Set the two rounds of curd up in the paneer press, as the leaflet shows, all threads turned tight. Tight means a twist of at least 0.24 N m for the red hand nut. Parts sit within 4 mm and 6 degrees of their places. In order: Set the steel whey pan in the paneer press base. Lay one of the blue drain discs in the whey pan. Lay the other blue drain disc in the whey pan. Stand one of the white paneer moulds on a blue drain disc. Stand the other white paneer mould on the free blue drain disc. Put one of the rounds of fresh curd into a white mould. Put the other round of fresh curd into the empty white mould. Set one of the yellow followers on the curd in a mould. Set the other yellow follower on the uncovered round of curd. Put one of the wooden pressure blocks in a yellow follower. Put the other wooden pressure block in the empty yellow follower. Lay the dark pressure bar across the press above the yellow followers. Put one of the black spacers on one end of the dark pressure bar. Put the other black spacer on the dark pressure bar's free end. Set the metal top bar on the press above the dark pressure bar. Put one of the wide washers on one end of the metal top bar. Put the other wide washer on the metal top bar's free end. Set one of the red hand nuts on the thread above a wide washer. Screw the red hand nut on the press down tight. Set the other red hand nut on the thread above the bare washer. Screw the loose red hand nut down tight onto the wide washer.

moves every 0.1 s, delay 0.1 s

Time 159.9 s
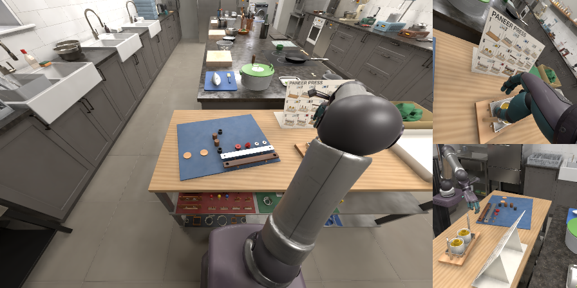C548 R619613386501600500549500587040t515519625i524575626m506575626r490540566l478539559e553540293 E500548

R425516503
R425516503
R425516503
R425516503
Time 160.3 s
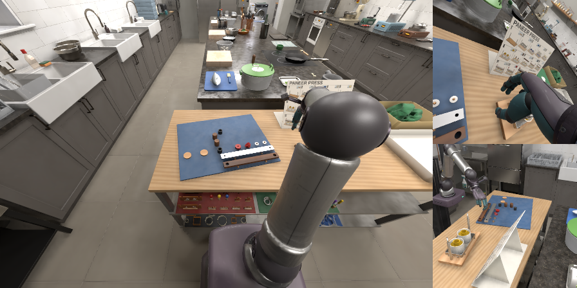C548 R593619388501600500549500587040t515519625i524575626m506575626r490540566l478539559e543537289 E500548

R426516503
R426516503
R426516503
R425516504
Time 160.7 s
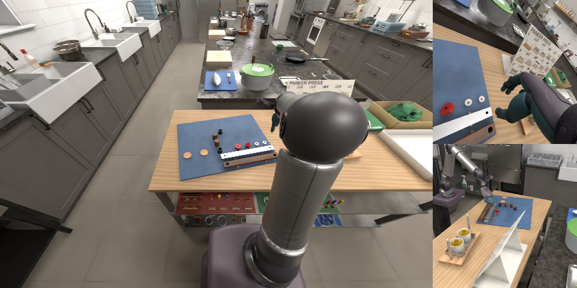C548 R572624389501600500549500587040t515519625i524575626m506575626r490540566l478539559e534536287 E500548

R425516504
R426516503
R426516503
R426517503
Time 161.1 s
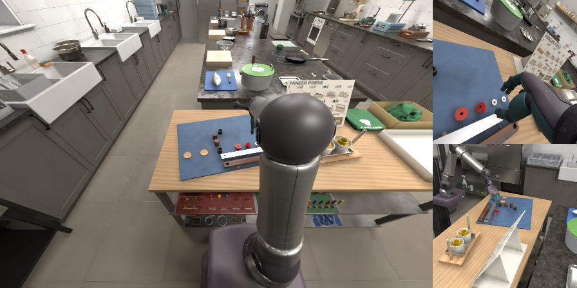C548 R545630390501600500549500587040t515519625i524575626m506575626r490540566l478539559e524537287 E500548

R426516503500501501500
R426517503
R428518503
R432522503
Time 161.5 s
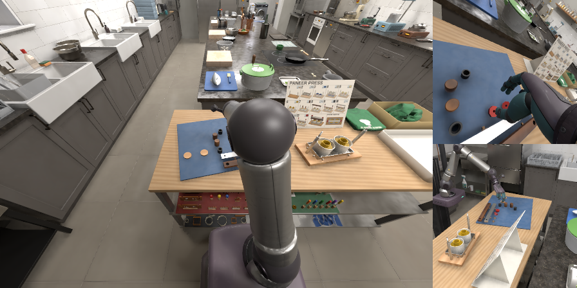C548 R522635392500600500550500587040t515519625i524575626m506575626r490540566l478539559e514540289 E500548

R440525503
R457525502
R474522500
R488514499
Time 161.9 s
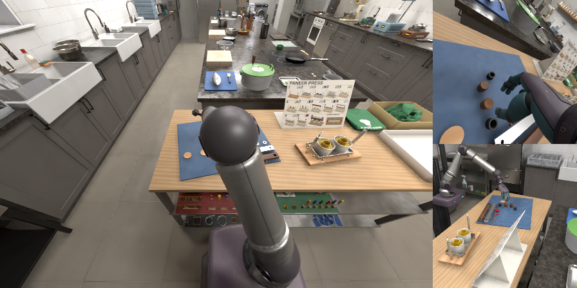C548 R502643393500600500550500587040t515519625i524575626m506575626r490540566l478539559e503545292 E500548

R496507499
hold
hold
R501500499
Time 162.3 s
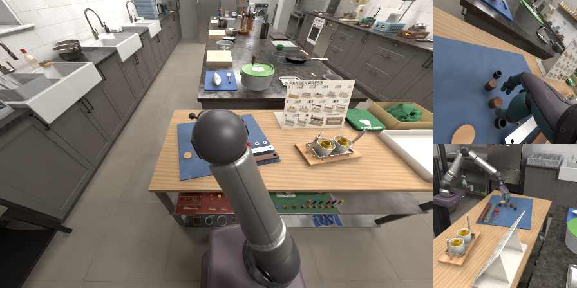C548 R498646393500600500550500587040t515519625i524575626m506575626r490540566l478539559e500547293 E500548

hold
hold
R501499499
R502499499
R503499499
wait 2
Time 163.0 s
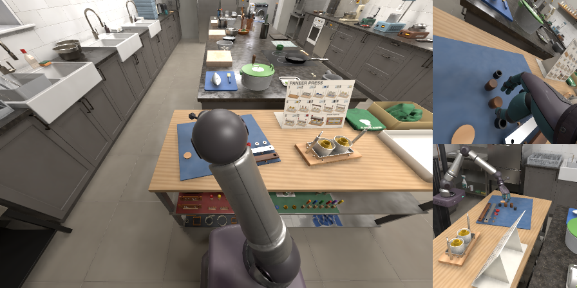C548 R499647393500600500550500587040t515519625i524575626m506575626r490540566l478539559e500547294 E500548

hold
hold
R501503499
R501507499
R501514499500499500500
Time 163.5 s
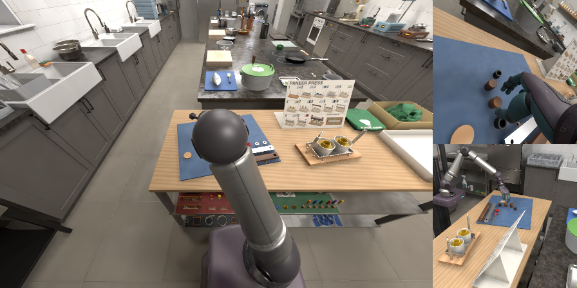C548 R499647393500600500550500587040t515519625i524575626m506575626r490540566l478539559e500547294 E500548

R501518499t500506500i500493500m500494500
R501518498
R502515498t500505500i500493500m500494500
Rt500505500i500493500m500494500
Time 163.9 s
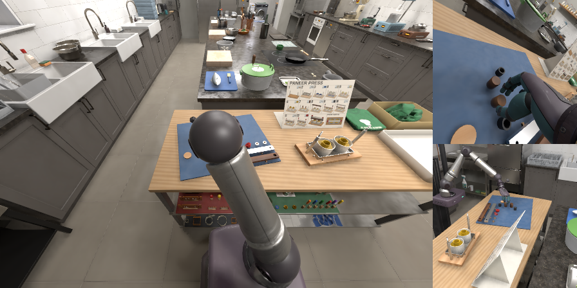C548 R499653393500600500549500587030t515524625i524568626m506569626r490540566l478539559e498549295 E500548

R501504499t500505500i500493500m500494500
Rt500500499i500498499m500494499
R501501499t500508498i499495498m500497498r500500499
Rt501518495i499492497m500495497r500500497l501500498
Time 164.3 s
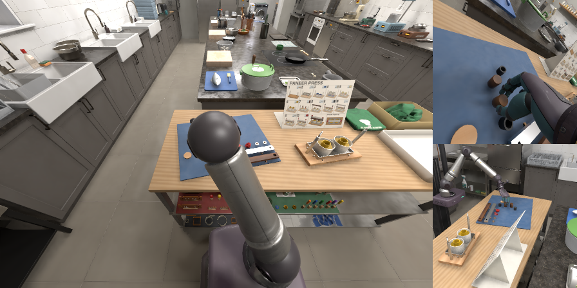C548 R499654393500600500549500587025t515524625i524564626m506564626r490540566l478539559e498550296 E500548

hold
Rm500494498r500500497l501500497
Rt502516496r500500497
R501499499i498492498m499493498r500500497l500500498
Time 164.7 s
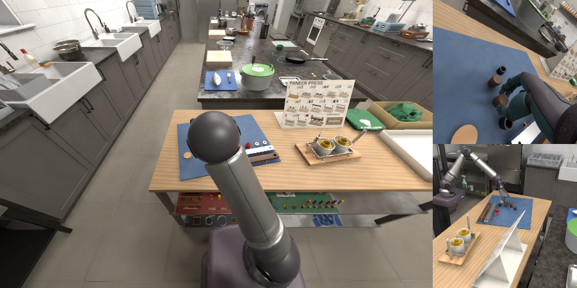C548 R499654393500600500549500587023t515527624i524563625m507565625r490540563l479539556e497550296 E500548

R501493499t502517496r500500497l500500498
R504486499t502517495i498491497r500500497l500500498
R514474498500499500500t502517495m500492497l500501498
R528465497500498500500r500501498l500501498
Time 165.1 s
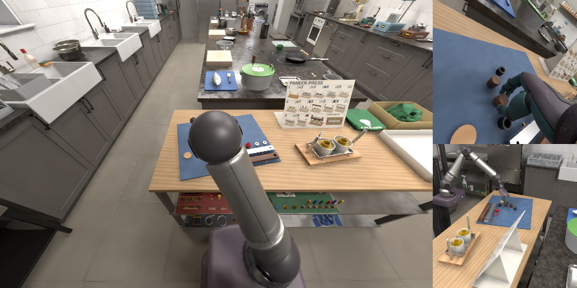C548 R500652393500600500549500587022t515527624i524564626m506565625r490540559l479540554e498550296 E500548

R545463495500497500500t502518495i499490497r500501498l500501498
R558466493500497500500
R566470492500496500500t502519495m500491497r500501499l500501499
R570473492500496500500t502519494i498490497l500501499
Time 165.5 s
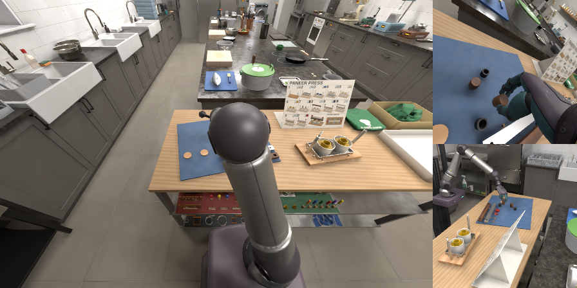C548 R513641391500600500546500589022t515527624i524564625m506565625r490541557l478541552e508543292 E500548

R572474492500495500500i498489497m500491496r499501499
R572475492500495500500
R572475492500495500500
R572475492500495500500t503520494r500502499
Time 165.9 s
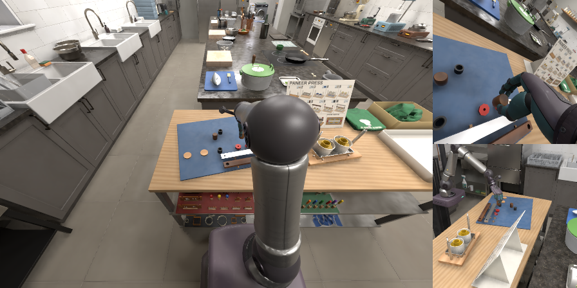C548 R535633389500600499542501591022t515527624i525563626m507565625r490542556l478542551e521537287 E500548

R572475492501495500500
R572474492501495500500
R572475492501494500500
R572475492500494500500t502521494
